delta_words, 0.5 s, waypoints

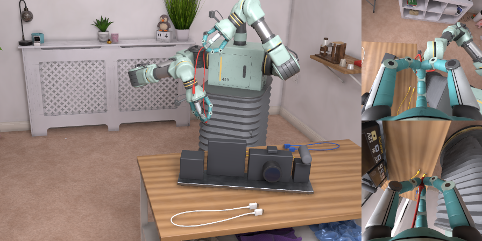R 121 682 1782, 41 90 -14, 17 8 98, 7, tips 0 -10 146, 10 6 146, -10 7 146. L 106 371 1757, -71 71 0, -50 -50 71, 0, tips 0 6 133, 7 -5 133, -7 -5 133. Base. Camera 854, 1 36 93, 100 -2 0

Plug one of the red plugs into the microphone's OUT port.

R right 2 tipaway 0 close 7t500514492i483490489m517489489 L right 2 open 12t500484486i478513478m521513478 B470570517
